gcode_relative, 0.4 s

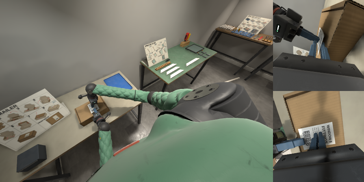R 689 27 98, 0 34 -94, 100 1 0, 4. L 631 24 98, 98 0 -18, -18 0 -98, 14. Base. Camera 120 -48 845, 49 -37 -79, -60 -80 0

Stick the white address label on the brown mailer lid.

T1 G91 G1 X-0.2 Y0.0 Z-5.2 A0.0 B0.0 C0.0 S7.2
T2 G91 G1 X-30.0 Y-0.2 Z4.8
